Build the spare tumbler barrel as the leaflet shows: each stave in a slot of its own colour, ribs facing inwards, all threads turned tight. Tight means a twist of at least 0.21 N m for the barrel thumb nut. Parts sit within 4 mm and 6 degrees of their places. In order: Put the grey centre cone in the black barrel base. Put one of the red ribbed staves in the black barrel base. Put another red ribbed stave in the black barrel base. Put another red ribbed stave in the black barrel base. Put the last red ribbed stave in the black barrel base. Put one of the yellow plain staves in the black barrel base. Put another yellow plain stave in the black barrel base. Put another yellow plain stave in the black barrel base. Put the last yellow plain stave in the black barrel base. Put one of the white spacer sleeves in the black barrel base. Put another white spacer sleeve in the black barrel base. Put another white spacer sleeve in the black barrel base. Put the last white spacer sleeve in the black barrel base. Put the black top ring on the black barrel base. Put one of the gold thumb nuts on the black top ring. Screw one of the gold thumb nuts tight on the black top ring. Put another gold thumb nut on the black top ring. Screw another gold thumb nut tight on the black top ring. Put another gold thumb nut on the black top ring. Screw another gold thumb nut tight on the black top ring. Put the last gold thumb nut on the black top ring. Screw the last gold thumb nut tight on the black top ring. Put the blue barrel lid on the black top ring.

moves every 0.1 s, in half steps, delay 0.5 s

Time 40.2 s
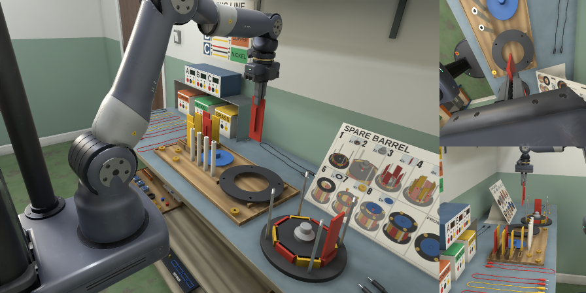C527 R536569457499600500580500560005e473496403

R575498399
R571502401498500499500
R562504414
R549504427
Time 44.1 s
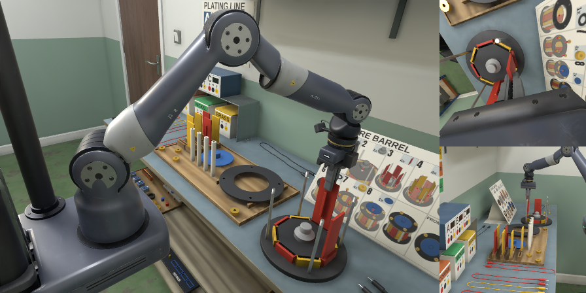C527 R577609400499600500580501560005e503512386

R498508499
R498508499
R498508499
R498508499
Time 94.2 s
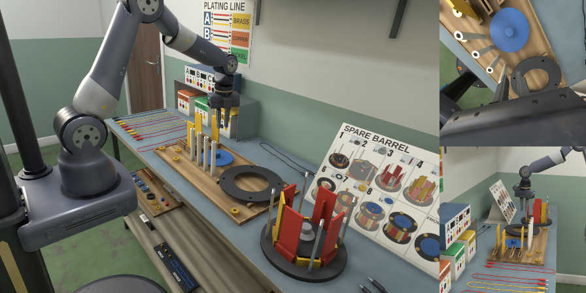C527 R504601490500600500594500534019e448499446

R451506617503482500500
R457510602503484500500
R464514585502488501500
R476518554502492501500
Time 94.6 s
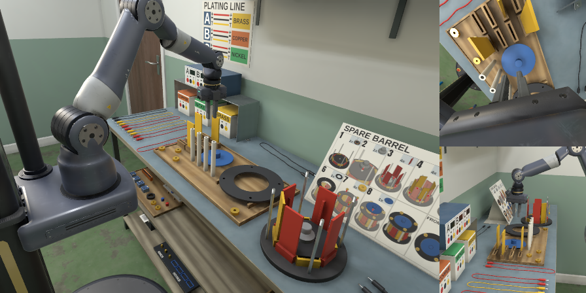C527 R494603517500600499589500546019e446505460

R485520531
R495512511501498498500
R499502502
hold
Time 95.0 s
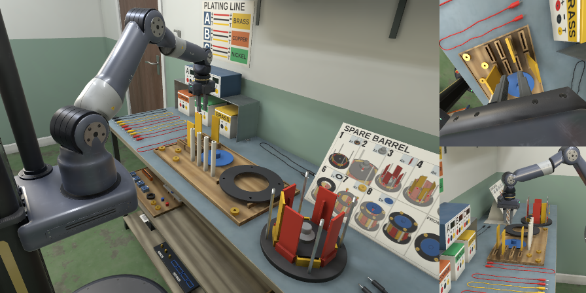C527 R484605543500600500583500556022e444515475

hold
hold
R501498496
R502498494
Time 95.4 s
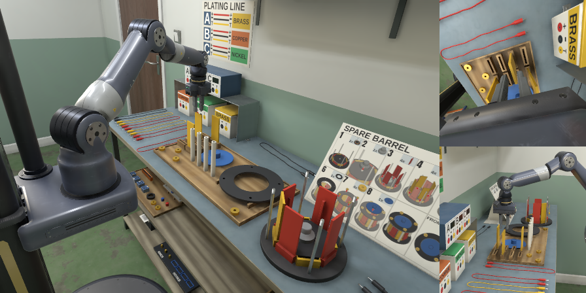C527 R480609552500600500580500560022e443522481

R503498492
hold
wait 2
R498514499
R498532499
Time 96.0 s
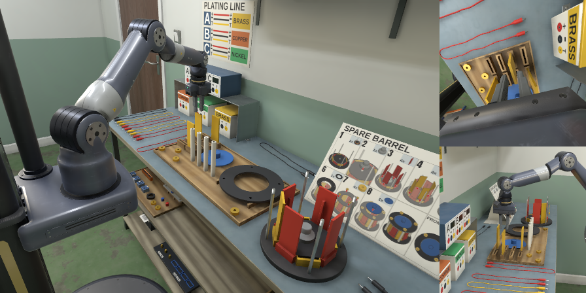C527 R481609551500600500580500560022e443522481

R498538499
R500532497
R498520496
hold
hold
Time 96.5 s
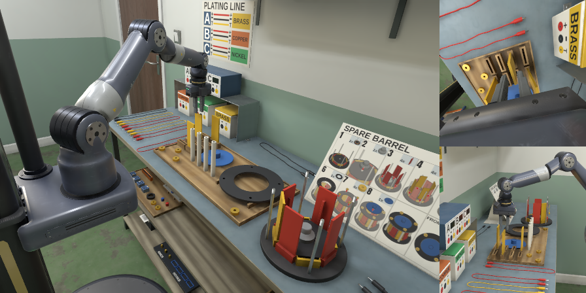C527 R481611551500600500580500560022e443522481

R500496497502500501478
hold
R502498497500500500500
hold
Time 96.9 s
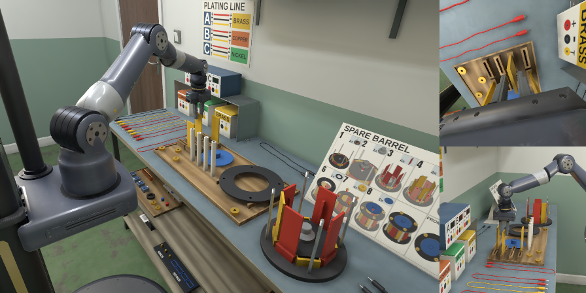C527 R480617551500600500580500560022e444525482

R500498497
hold
hold
hold
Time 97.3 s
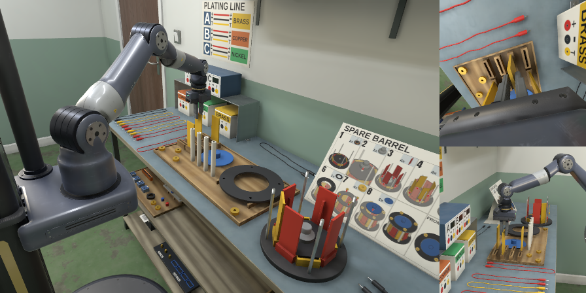C527 R480617551500600500580500560008e444524482

hold
R500478497
R500458497
R501440496
R502430494
R504408491500504500500
R507392483500506500500
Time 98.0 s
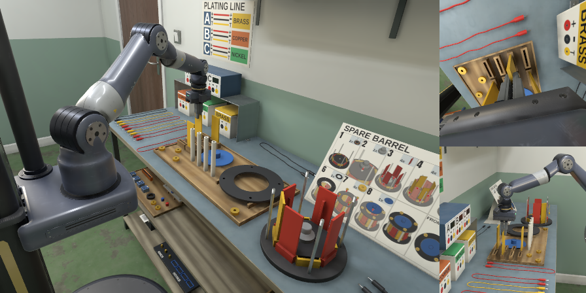C527 R480617551500600500580500560005e444525482

R511382474500510500500
R518386464500516500500
R532410444500524500500
R546434422500534500500
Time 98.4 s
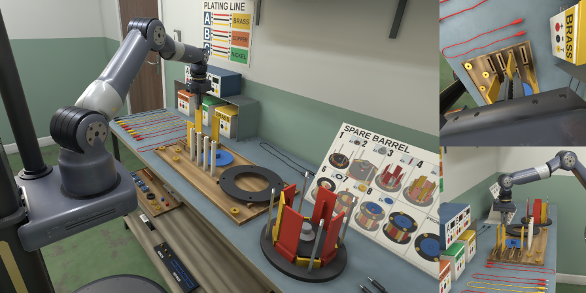C527 R481604551500600500580500559005e443520480

R555464402499544502500
R562482392499550502500
R565492389500552500500
R565492389500550500500
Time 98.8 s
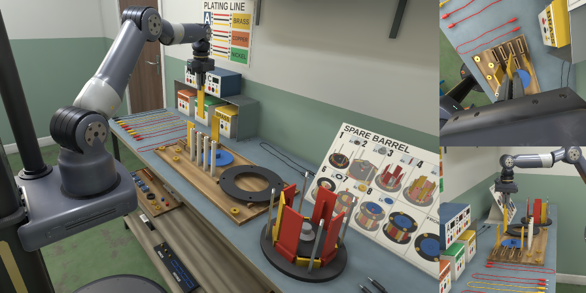C527 R484579545500600500586499551005e442513473

R565492389498550499500
R565492389498552499500
R563492390500550500500
R565492389500550500500
